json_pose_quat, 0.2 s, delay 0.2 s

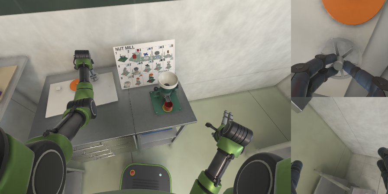R 388 -390 107, 69 -38 -62, 55 -30 78, 126, tips 0 -75 146, 12 74 147, -12 74 147. L 734 444 67, 0 0 -100, 84 54 0, 7, tips 0 13 145, 12 -13 147, -12 -8 146. Base. Camera 104 6 778, 54 4 -84, 7 -100 0
{"right": {"position": [0.388, -0.390, 0.107], "rotation": [0.375, 0.775, 0.459, 0.220], "gripper": 0.126, "thumb": [0.000, -0.075, 0.146], "index": [0.012, 0.074, 0.147], "middle": [-0.012, 0.074, 0.147]}, "left": {"position": [0.734, 0.444, 0.067], "rotation": [0.000, 0.482, 0.876, 0.001], "gripper": 0.007, "thumb": [0.000, 0.013, 0.145], "index": [0.012, -0.013, 0.147], "middle": [-0.012, -0.008, 0.146]}, "base": [0.000, 0.000, 0.000]}

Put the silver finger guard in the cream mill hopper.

{"right": {"position": [0.388, -0.391, 0.107], "rotation": [0.374, 0.775, 0.459, 0.221]}, "left": {"position": [0.703, 0.363, 0.110], "rotation": [-0.006, 0.527, 0.850, -0.002], "gripper": 0.000, "thumb": [0.000, 0.005, 0.141], "index": [0.012, -0.003, 0.143], "middle": [-0.012, -0.002, 0.143]}}
